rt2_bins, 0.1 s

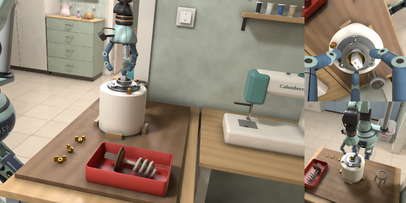R 483 61 250, 0 -1 -100, -49 87 -1, 63, tips 0 -39 146, 35 20 147, -34 20 147. Base. Camera 760 -838 494, -16 92 -36, 97 21 10

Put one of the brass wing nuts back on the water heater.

0 121 111 128 128 128 119 182 128 130 128 127 127 128 130 127 128 128 128 128
